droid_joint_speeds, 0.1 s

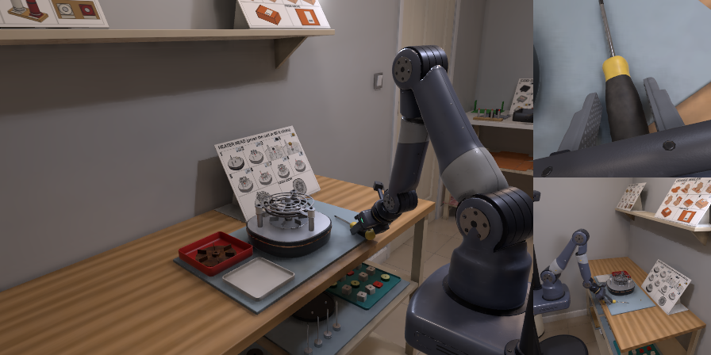R joints 23 44 125 0 -35 0, 454 -163 28, 67 -28 -69, -38 -92 0, 46. Torso joints 539. Base. Camera -108 803 571, 67 -67 -31, -72 -69 -5

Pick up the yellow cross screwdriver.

[0.04, 0.57, 0.14, -0.10, -1.49, 0.10, 0.58, 0.000, 0.000, 0.000, 0.00]
